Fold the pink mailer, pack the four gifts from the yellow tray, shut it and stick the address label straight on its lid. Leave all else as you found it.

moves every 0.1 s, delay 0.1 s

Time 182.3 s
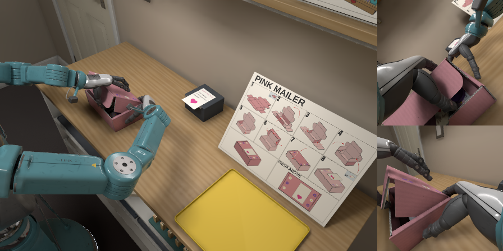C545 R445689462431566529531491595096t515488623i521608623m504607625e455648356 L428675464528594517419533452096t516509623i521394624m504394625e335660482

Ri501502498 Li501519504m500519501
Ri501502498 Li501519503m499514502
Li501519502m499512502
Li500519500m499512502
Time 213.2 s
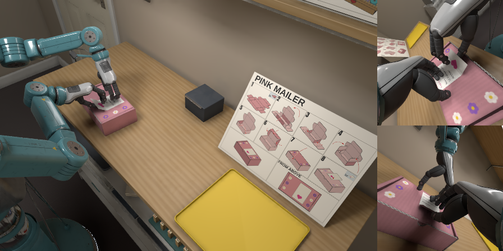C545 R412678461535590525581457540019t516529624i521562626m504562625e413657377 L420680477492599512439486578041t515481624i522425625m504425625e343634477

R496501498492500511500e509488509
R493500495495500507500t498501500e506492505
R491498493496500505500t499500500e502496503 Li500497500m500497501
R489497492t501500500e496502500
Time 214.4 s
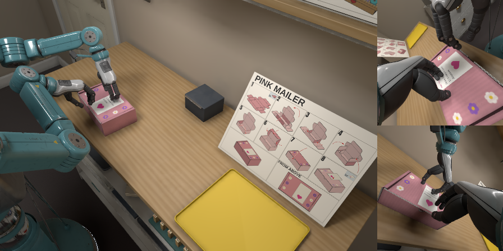C545 R403672454520597513586476544017t515531624i521562626m504562625e414654381 L420680477492599511439486578042t515481624i521424625m505425625e343634477

R512498488503492497500t500492500i500509499m500509500 L489504494501501501500
R520497480505487495500t500486500i500514500m500514500 L485504491i500499500
R526495474507482494500t500484500i500517500m500516500 L484504489m499499501
R530494469507478493500t500488500e550491439 L484504489i501500500
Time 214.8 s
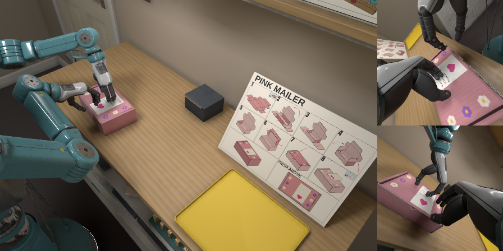C545 R409671448523595522578469555037t515521624i521573625m504573625e422655373 L416680474492599512440486579042t515481624i521424625m505424625e340637478

R533494467508477492500i500506500e551481429 L485503489
R534493466509477492500e545472420 L484503489
R533494466508477492500e536465415 L484503489
R530494469507478492500e524461422 L485503489
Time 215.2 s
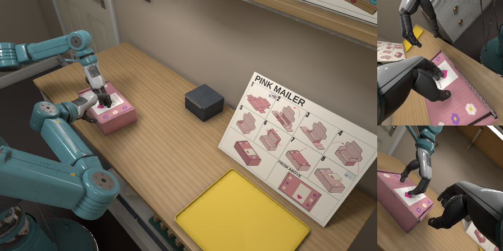C545 R423668435523588541551453572055t515512624i521582625m504581625e442648343 L410680470492599512440485578042t515481624i521425625m504425625e333641480

R526495473507481494500e513462434 L486503491m501499500
R520496480505486496500 L490502494
R513498487503491497500 L495502498
R507499494 Li500500501m500499501
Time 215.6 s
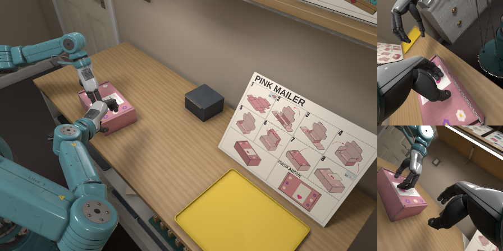C545 R432665424519583553527444578055t515512624i521582625m504581625e449632315 L405680466492599512440485578042t515481624i521425625m504425625e328643480

hold
Lm500500501
R500501501 Li499500500
R500501501500499500500
hold
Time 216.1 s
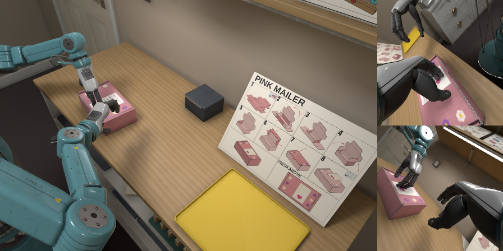C545 R433665424518582554525443578055t515512624i521582625m504581625e449630312 L405680466491599512440485579041t515481624i521425626m504425626e328643480

R501500500500500500500 L499496500t500505500i500495500m500494500
L499485500t500510500i500487499m500487499
R500500500 L498475503500498500500t500511500m500487499
L494473507500495499500m500493499
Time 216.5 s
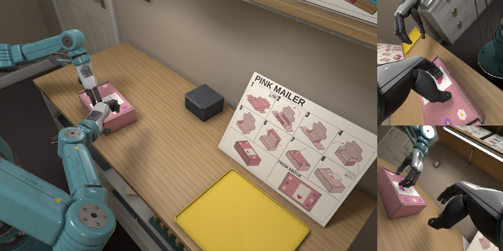C545 R434665424518582554525443578055t515512624i521582625m504581625e449630312 L405676466491599512440485578055t515487624i521417626m504417625e329642481

L488478513499490498500i500498500m500499500
L482485520498485497500
L477489525498480495500
L473491529497477494500
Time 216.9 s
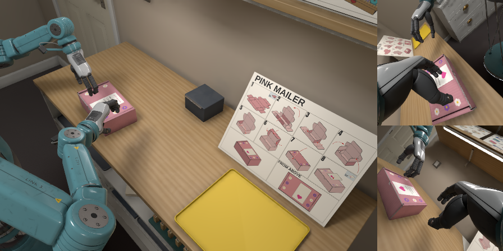C545 R434665424518582555525443578055t515512624i521582625m504581625e449630312 L399667473493599509426489567065t515493624i521413625m504413625e322641485

L471491531497476494500
L471491532497475495500
L471491532497475495500
L471491532497475494500
